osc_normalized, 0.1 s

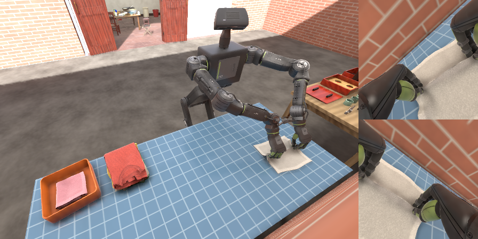R 601 27 817, 0 1 -100, 100 -7 0, 0, tips 15 37 125, 21 51 126, 4 50 125, -13 47 121, -28 49 109. L 611 191 816, -1 1 -100, -100 6 1, 0, tips 14 -40 124, 18 -54 126, 3 -50 124, -12 -47 122, -28 -49 110. Base. Camera 878 -704 1607, -67 31 -68, 42 91 0

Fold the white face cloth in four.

[0.000, -0.003, 0.053, 0.001, -0.002, 0.013, 1.00, 0.000, 0.000, 0.000, 0.000, 0.000, 0.000, 0.000, 0.000, 0.000, 0.000, 0.000, 0.000, 0.000, 0.000, 0.000, -0.004, -0.001, 0.051, 0.000, 0.000, 0.000, 1.00, 0.000, 0.000, 0.000, 0.002, 0.006, -0.003, 0.000, 0.000, 0.000, 0.000, 0.000, 0.000, 0.000, 0.000, 0.000, 0.000, 0.000, 0.000]
